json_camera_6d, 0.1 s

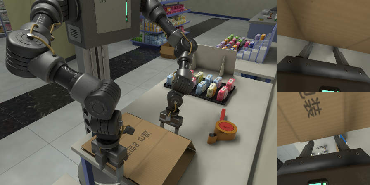R -94 265 647, -1 88 47, 81 28 -51, 68. L 154 224 1023, -10 93 36, -81 -29 51, 68. Base. Camera 1494, 0 -87 -49
{"right": {"position": [-0.094, 0.265, 0.647], "rotation": [0.580, -0.379, 0.721, 0.815, 0.284, -0.506], "gripper": 0.068}, "left": {"position": [0.154, 0.224, 1.023], "rotation": [-0.573, 0.245, -0.782, -0.814, -0.286, 0.506], "gripper": 0.068}, "base": [0.000, 0.000, 0.000]}

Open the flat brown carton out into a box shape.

{"right": {"position": [-0.063, 0.230, 0.677], "rotation": [0.579, -0.396, 0.713, 0.816, 0.288, -0.502], "gripper": 0.068}, "left": {"position": [0.154, 0.222, 1.021], "rotation": [-0.540, 0.056, -0.840, -0.814, -0.288, 0.505], "gripper": 0.068}, "base": [0.000, 0.000, 0.000]}
